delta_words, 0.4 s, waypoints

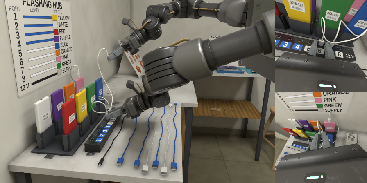R -111 139 1004, -82 54 -20, -23 0 97, 11. L -108 348 883, -89 43 14, 16 0 99, 25. Base. Camera 394, 0 28 96, 100 0 0

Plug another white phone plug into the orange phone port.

R right 1 down 1 close 11 L right 6 up 2 near 1 cw 1 B500500500
